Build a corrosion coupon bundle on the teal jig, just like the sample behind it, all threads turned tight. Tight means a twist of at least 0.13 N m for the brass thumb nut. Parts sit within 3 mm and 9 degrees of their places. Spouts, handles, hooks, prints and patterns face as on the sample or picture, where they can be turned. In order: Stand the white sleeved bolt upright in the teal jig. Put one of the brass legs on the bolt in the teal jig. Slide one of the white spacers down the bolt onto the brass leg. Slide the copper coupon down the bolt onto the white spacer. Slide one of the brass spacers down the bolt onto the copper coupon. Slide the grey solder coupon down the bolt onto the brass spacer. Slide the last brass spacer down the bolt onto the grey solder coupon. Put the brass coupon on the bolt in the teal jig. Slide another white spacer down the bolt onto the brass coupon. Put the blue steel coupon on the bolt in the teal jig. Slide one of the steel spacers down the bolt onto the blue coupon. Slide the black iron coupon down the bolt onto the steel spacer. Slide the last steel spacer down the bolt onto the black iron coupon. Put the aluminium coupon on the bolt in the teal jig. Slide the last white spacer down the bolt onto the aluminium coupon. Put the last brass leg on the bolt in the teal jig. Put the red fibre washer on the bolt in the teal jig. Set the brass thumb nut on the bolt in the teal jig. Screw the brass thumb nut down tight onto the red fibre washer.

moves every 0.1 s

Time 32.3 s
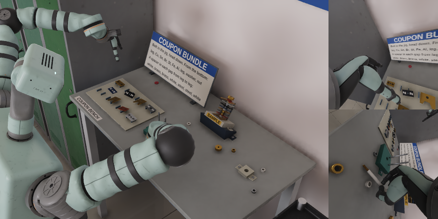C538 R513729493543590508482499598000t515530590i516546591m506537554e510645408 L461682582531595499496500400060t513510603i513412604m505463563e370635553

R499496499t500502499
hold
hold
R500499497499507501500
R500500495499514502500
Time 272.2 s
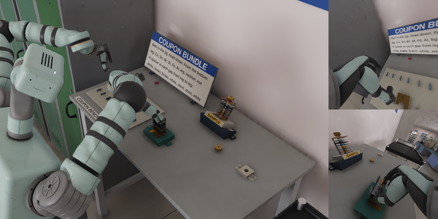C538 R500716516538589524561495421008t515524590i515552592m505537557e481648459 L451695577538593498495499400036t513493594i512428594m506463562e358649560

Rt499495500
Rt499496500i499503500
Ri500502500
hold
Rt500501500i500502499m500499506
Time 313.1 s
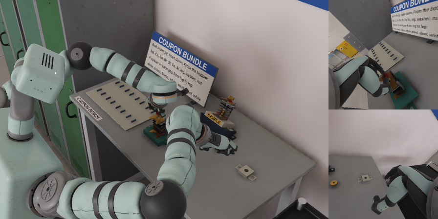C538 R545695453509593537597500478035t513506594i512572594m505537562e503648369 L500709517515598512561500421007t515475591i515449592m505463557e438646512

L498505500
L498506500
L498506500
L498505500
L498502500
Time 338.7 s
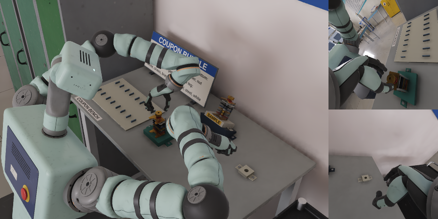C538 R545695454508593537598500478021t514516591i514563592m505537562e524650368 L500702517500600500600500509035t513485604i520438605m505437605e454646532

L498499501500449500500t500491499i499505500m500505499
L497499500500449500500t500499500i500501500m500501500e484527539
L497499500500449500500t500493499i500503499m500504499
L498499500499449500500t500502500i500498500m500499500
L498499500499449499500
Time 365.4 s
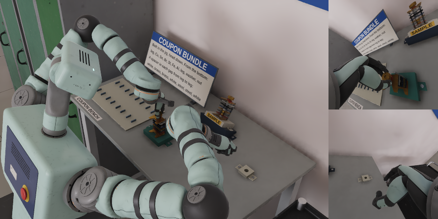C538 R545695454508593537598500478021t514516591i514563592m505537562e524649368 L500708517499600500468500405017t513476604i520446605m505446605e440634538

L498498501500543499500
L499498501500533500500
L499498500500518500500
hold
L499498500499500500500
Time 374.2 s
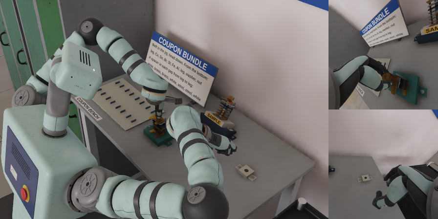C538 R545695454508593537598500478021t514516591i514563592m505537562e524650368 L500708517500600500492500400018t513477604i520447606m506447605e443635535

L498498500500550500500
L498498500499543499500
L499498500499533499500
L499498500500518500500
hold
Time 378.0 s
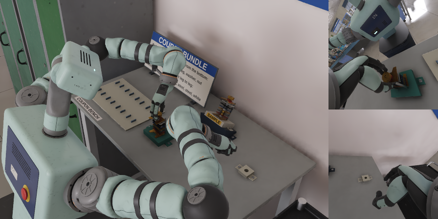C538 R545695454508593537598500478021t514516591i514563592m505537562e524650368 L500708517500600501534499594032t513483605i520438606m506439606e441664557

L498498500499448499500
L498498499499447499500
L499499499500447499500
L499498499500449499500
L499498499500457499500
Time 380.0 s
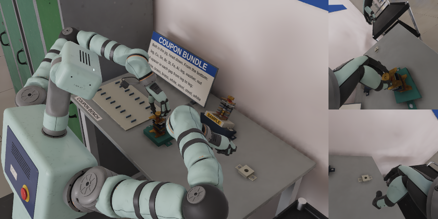C538 R545695454508593537598500478021t514516591i514563592m505537562e524650368 L500708517500600500418500557018t512477605i520447606m505446606e418659567

hold
Li499507498m500504498
hold
L499499500500502500500t501489497
L499499500500513500500
L499499499500526500500i498507498
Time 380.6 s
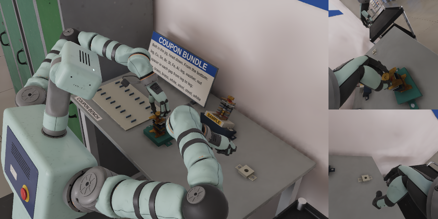C538 R545695454509593537598500478021t514516591i514563592m505537562e524650368 L500708517500600500427500568018t513477604i521447606m505446605e419661567

L499499500500538500500
L499499500500546500500t501488496i498508497m500505498
L499499500500550500500t501486496
L499499499500551499500
L499499499500551499500
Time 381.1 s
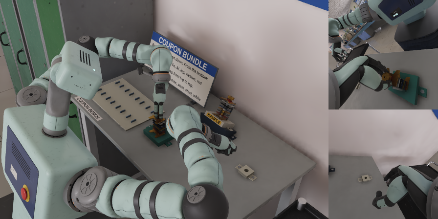C538 R545695454509593537598500478021t514516591i514563592m505537562e524650368 L500708517500600500506500600017t512477604i520447605m505447605e433666563

L499498500501552500500
L499498500501551500500
L499499499501551500500
L498499499501551500500
L498498500501551499500
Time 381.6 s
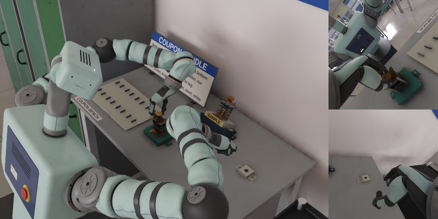C538 R545695454509593537598500478021t514516591i514563592m505537562e524650368 L500708517500600499586501551017t512477604i520447605m505447605e451659546

L499498500501551499500
L499498501502551499500
L498498501502552499500
L497498501502552499500
L498498501501552500500
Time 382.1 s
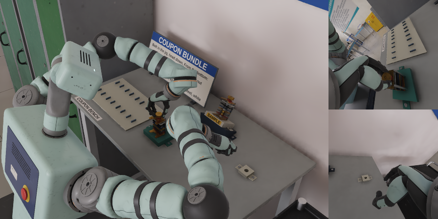C538 R545695453508593537598500478021t514516591i514563592m505537562e524650368 L500708517500600499591500458017t512477604i520447605m505447605e455646530

L498498501501551500500
L498498501501551499500
L499498501500551499500
L499498500500551500500
L498498500500550500500
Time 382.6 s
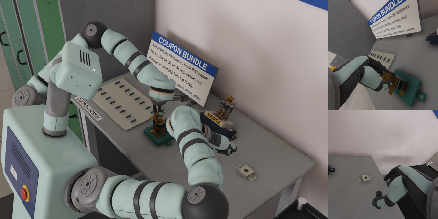C538 R545695454508593537598500478021t514516591i514563592m505537562e524650368 L500708517499600500516500401017t512477604i520447605m505447605e448637531

L498498500500550499500
L499498500500548499500
L499498500500541500500
L498498501499532500500
L498498500499518500500
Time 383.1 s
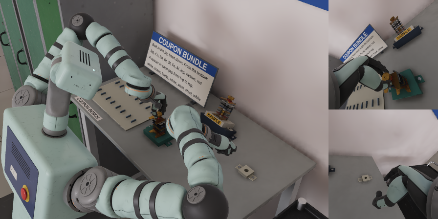C538 R545695454508593537598500478021t514516591i514563592m505537562e524650368 L500708517500600500444500417017t512477604i520447605m505447605e436635543

hold
L499498500
hold
hold
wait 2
L499497501
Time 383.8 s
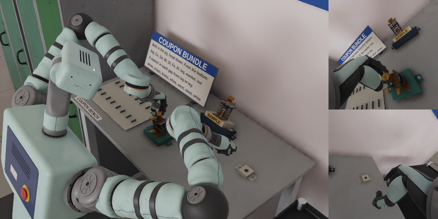C538 R545695454508593537598500478021t514516591i514563592m505537562e524650368 L500708517500600500442500418017t512477604i520447605m505447605e435635544

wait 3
Lt500493498i499504499m500503499
Lt499500500i500501500m500501500
Lt500501500i500499500m500499500
L498498500t500501500i500498500m500498500
Lt500501500i500497500m500497500
Lt500502500i500497500m500497500
Lt500505500i500494500m500495500
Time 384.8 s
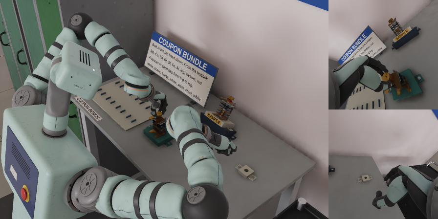C538 R545695454508593537598500478021t514516591i514563592m505537562e524650368 L500708517500600500443500418023t512479604i520444606m505443605e434635544

Lt501504500
Lt501502500
hold
hold
hold
L499498500500487500500
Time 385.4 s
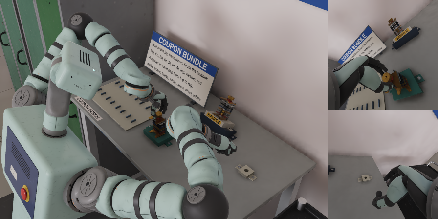C538 R545695454508593537598500478021t514516591i514563592m505537562e524650368 L500708517500600500445500417031t513482604i520439606m505439605e434635544

L499498500500472500500
L499499499500460500500
L499499499500452500500
L499499500501448500500
L498499500501448500500e525513481
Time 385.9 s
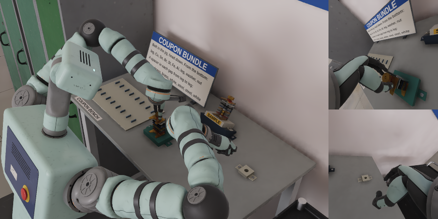C538 R545695453508593537598500478021t514516591i514563592m505537562e524650368 L500708517500600500526500403031t513482604i520439606m505439605e446636532

L498499500500448500500
L498499501500448500500
L498499501500448500500
L499499500500448500500
L499499500500449500500
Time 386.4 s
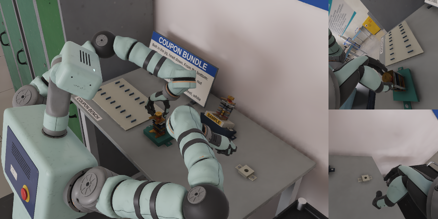C538 R545695454508593537598500478021t514516591i514563592m505537562e524650368 L500708517500600500595500470031t513482604i520439606m505439605e455645529

L498499500500449500500
L498499501500448500500
L498499501500448500500
L497499501500448500500
L497499500500449500500e479529539
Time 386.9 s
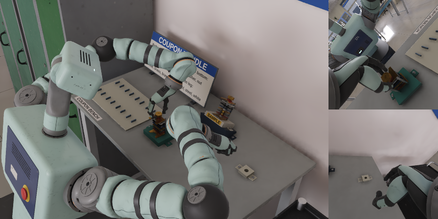C538 R545695454508593537598500478021t514516591i514563592m505537562e524650368 L500708517500600500577500563031t513482604i520439606m505439605e451657544

L498499500500456500500
L498499500499466500500
L499498499499481499500
hold
L499499500500499500500
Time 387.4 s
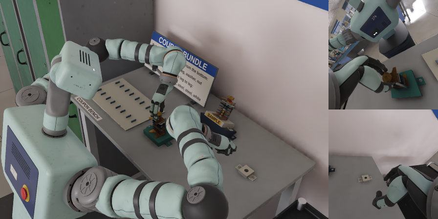C538 R545695454508593537598500478021t514516591i514563592m505537562e524650368 L500708517500600500545500589031t513482604i520439606m505439605e443664555

hold
Lt500496500i500505500m500503500
L498499499t500494500i500507500m500505500
L498500499i500507500m500505500
Lt500495500i500506500m500505500
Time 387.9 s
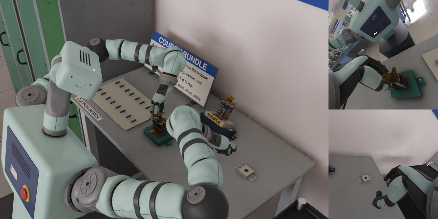C538 R545695454508593537598500478021t514516591i514563592m505537562e524650368 L500708517500600500545500589021t513478605i520445606m505444605e443664555

Lt500501500i500503499m500502500
Lt500494499i499505499m500502499
Lt501488497i498507498m500504498
Lt502483495i498508497m500506497
hold
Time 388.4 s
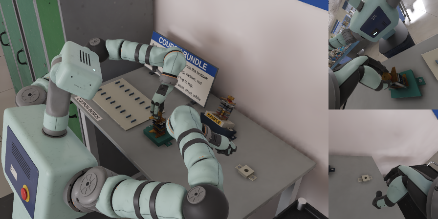C538 R545695454508593537598500478021t514516591i514563592m505537562e524650368 L500708517500600500545500589018t513476604i520446606m505446605e443664555

L499499499t502483495i499510497m500508497
hold
L498499500
hold
hold
hold
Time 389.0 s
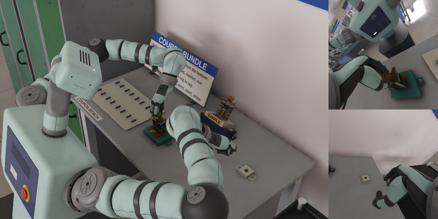C538 R545695454508593537598500478021t514516591i514563592m505537562e524650368 L500709517500600500545500589017t513476604i521447606m505446605e443664555

L499499499500513500500
L499499499500528499500
L499500499500540499500t502482494i498510497
L498500499501548500500t501480493i497511496m499508497
L498499499501552500500t501479492i497512496m499509497
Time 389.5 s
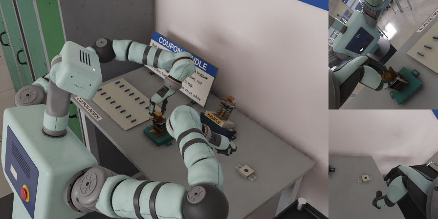C538 R545695454509593537598500478021t514516591i514563592m505537562e524650368 L500709517500600500586500552017t514476604i521447606m505447605e452658544

L498499499500551500500
L498499500500544500500
L498499500501535500500
L498499500501527500500
L498499500500521500500t497480493m501507497
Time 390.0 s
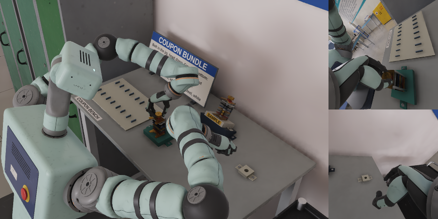C538 R545695454508593537598500478021t514516591i514563592m505537562e524650368 L500709517500600500598500480016t517475604i520446606m504448605e456648531

L498499501500518500500
L499499501500518499500t495482494m501506498
L499499501500518499500
L498499500500517500500t495483494i499512496m500505498
L499499500500517500500t495484495i499511497
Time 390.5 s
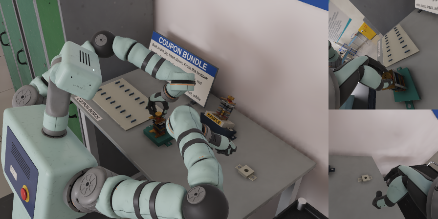C538 R545695453508593537598500478021t514516591i514563592m505537562e524650368 L500709517500600500586500448016t516476604i520446606m505448605e455644529

L499499501500518500500t494484495
L499499501500518499500
L499499500500517499500t494485495
L499499500500514500500i499510497m501504499
L499499501500512500500
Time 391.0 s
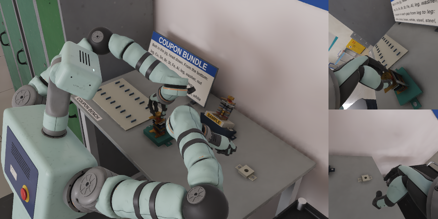C538 R545695454508593537598500478021t514516591i514563592m505537562e524650368 L500709517500600500566500425017t515476604i521446606m505448605e453641529

L499499501500509500500t494486496
L499499500500506500500t494486495
L498499500500503500500t495487496i498507498
Li498506498m500506497
hold
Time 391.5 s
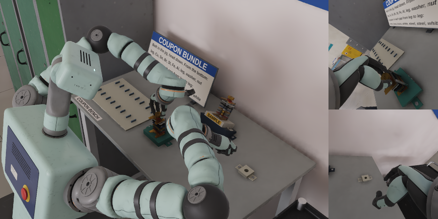C538 R545695454508593537598500478021t514516591i514563592m505537562e524650368 L500709517500600500558500419017t514476604i521448606m506445606e452640529

hold
Lt496490497i499505498m500505498
Lt499497499i500502499m500502499
Lt500501500i500499500m500499500
Lt500501500i500499500m500499500
Lt499502500i500498500m500498500
Lt499502500i500498500m500497500
Lt499506500i500493500m500494500
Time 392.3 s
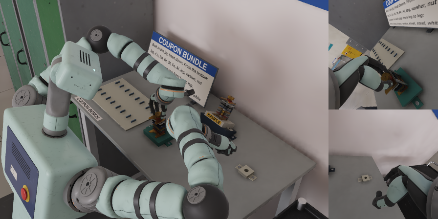C538 R545695454508593537598500478021t514516591i514563592m505537562e524650368 L500709517500600500558500419022t514479604i521445606m506443605e452640529

Lt499507500i499491500m500494500
Lt499505500i499493500m500496500
Lt499502500i499497500
hold
Lt500499500
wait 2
L498493500
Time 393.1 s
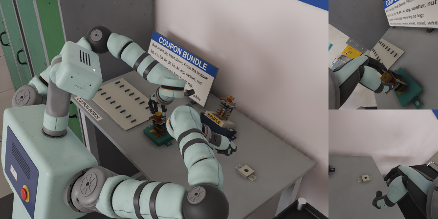C538 R545695454508593537598500478021t514516591i514563592m505537562e524650368 L500709517500600500558500419034t513484604i520437606m506437606e452640529

L498487500
L496480502500501499500
L493475507501503498500
L482480519502508496500
L472487531504512494500
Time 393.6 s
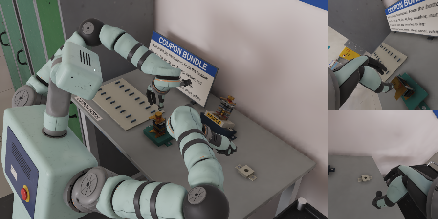C538 R545695453508593537598500478021t514516591i514563592m505537562e524650368 L497699521503600502553500415034t513483604i520437606m506437606e444633531

L467492537504514493500
L467494538504515492500
L467494537503515492500
L468493537503515492500
L468494537503514492500
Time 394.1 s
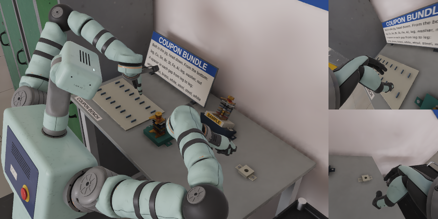C538 R545695454508593537598500478021t514516591i514563592m505537562e524650368 L480696542520598505527499404034t513483604i520437606m506437606e415630550

L467495537502514493500e436520529
L466495538501513493500e433532528
L466496539501511493500e432539522
L467498539501510494500e436543513
L468499538501508496500
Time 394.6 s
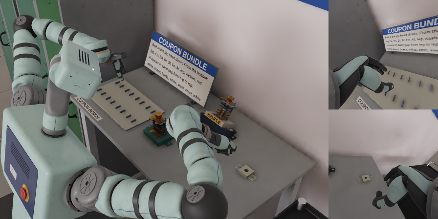C538 R545695454508593537598500478021t514516591i514563592m505537562e524650368 L463694563534594500502499400034t513483604i520437606m506437606e378648562

L471499534501505497500
L475500529500503498500
L481500521500502498500
L488499513
L494499506
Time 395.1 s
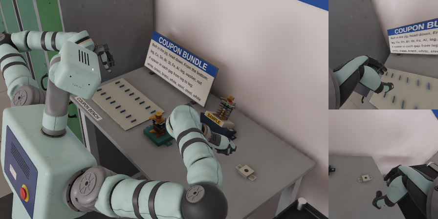C538 R545695454509593537598500478021t514516591i514563592m505537562e524650368 L451695577538593498496500400034t513483604i520437606m506437606e359662560

L498499501500500500500
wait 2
L499498499
hold
L500498499
L500497499
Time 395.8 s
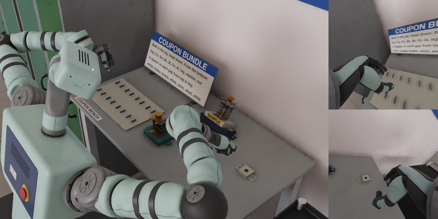C538 R545695454509593537598500478021t514516591i514563592m505537562e524650368 L451695577538593498496499400034t513483604i520437606m506437606e358663560

hold
hold
hold
hold
hold
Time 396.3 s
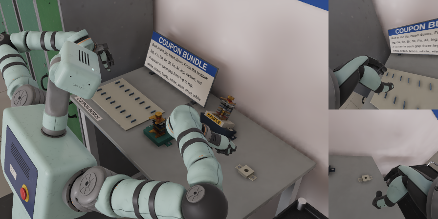C538 R545695454509593537598500478021t514516591i514563592m505537562e524650368 L451695577538593498496499400034t513483604i520437606m506437606e358662560

hold
hold
hold
hold
hold
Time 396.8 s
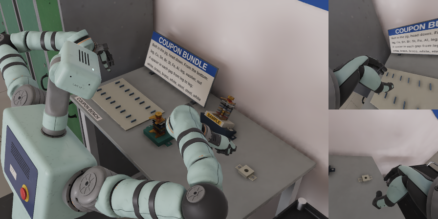C538 R545695454509593537598500478021t514516591i514563592m505537562e524650368 L451695577538593498496499400034t513483604i520437606m506437606e358662560

done
